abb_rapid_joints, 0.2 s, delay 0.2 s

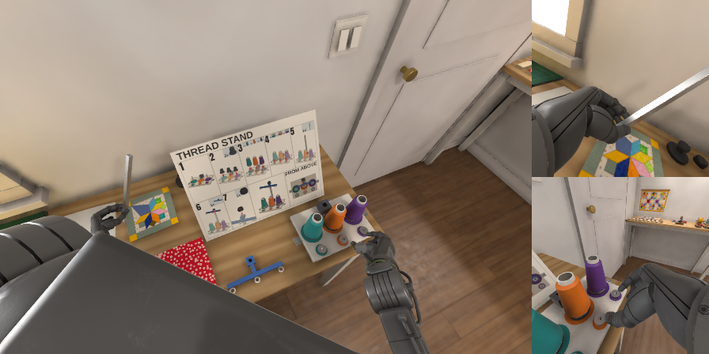R joints -13 21 -28 114 -20 -51 95, 427 -122 106, 38 48 -79, 79 -62 0, 26, tips 13 13 104, 13 65 105, 5 36 62, -8 34 56, -18 33 50. L joints -42 12 35 91 8 8 97, 248 542 90, 90 -7 -44, -9 -100 -3, 6, tips 12 -29 104, 21 -47 106, 5 -48 105, -9 -36 47, -18 -35 43. Torso joints 883. Base. Head 23 56. Camera 116 29 741, 52 22 -83, 39 -92 0
T_ROB_R: MoveAbsJ [-13.3,20.9,-27.5,114.4,-20.4,-50.9,95.0], vmax, fine, tool0;
T_ROB_R: g_MoveTo 25.6;
T_ROB_R: Set_thumb [12.6,12.8,104.5];
T_ROB_R: Set_index [12.6,65.5,105.1];
T_ROB_R: Set_middle [5.4,36.5,62.4];
T_ROB_R: Set_ring [-8.3,33.5,55.6];
T_ROB_R: Set_little [-18.0,33.1,50.3];
T_ROB_L: MoveAbsJ [-41.6,11.8,35.1,90.9,8.3,7.8,97.0], vmax, fine, tool0;
T_ROB_L: g_MoveTo 6.2;
T_ROB_L: Set_thumb [12.1,-28.9,104.0];
T_ROB_L: Set_index [21.3,-47.1,105.5];
T_ROB_L: Set_middle [4.8,-48.4,104.9];
T_ROB_L: Set_ring [-9.0,-36.1,46.7];
T_ROB_L: Set_little [-18.5,-35.1,42.8];
Set_torso [882.7];
Set_base [0.0,0.0,0.0];
Set_head [22.9,55.9];

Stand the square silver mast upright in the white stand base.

T_ROB_R: g_MoveTo 25.3;
T_ROB_R: Set_thumb [12.3,12.7,104.4];
T_ROB_R: Set_index [12.6,65.3,105.1];
T_ROB_R: Set_middle [5.4,36.4,62.7];
T_ROB_R: Set_ring [-8.4,33.6,55.8];
T_ROB_R: Set_little [-17.8,33.1,50.4];
T_ROB_L: MoveAbsJ [-37.5,11.4,35.7,81.3,4.5,34.6,91.6], vmax, fine, tool0;
T_ROB_L: g_MoveTo 0.0;
T_ROB_L: Set_thumb [15.7,-53.9,92.6];
T_ROB_L: Set_index [16.6,-32.4,99.3];
T_ROB_L: Set_middle [4.3,-37.4,99.2];
T_ROB_L: Set_ring [-9.2,-36.3,46.3];
T_ROB_L: Set_little [-18.1,-35.2,43.0];
Set_base [0.1,-0.1,0.0];
